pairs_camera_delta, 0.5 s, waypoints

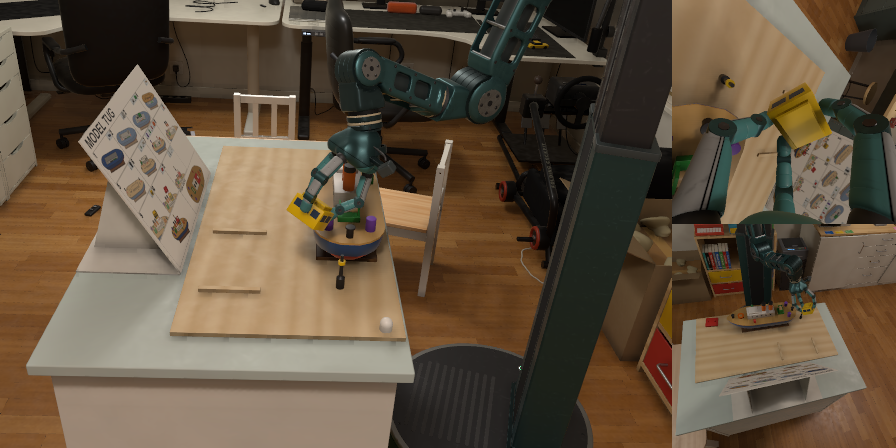R -29 -31 1137, -55 83 13, -83 -52 -21, 48, tips 0 -22 153, 46 27 153, -19 11 153. Base. Camera 716, 6 -86 -51

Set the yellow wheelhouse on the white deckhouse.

position x=-37 y=-54 z=+2 rotation rx=+11.4 ry=-39.5 rz=+1.5 grip=-14 thumb thumb_x=+0 thumb_y=+2 thumb_z=-1 index index_x=-10 index_y=-6 index_z=-1 middle middle_x=+2 middle_y=-1 middle_z=-1 | base forward=+0 left=+0 turn_left=+0.1
